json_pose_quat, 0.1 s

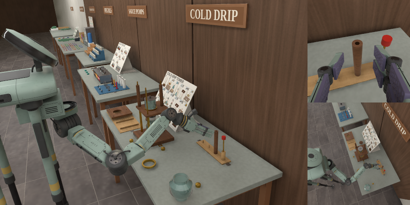R 928 -246 164, 84 -22 -50, -26 -97 0, 51. Base. Camera 212 -1287 854, 34 86 -38, 92 -39 -7
{"arm": {"position": [0.928, -0.246, 0.164], "rotation": [0.065, 0.859, -0.113, 0.495], "gripper": 0.051}, "base": [0.000, 0.000, 0.000]}

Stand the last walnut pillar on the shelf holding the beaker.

{"arm": {"position": [0.937, -0.248, 0.159]}}
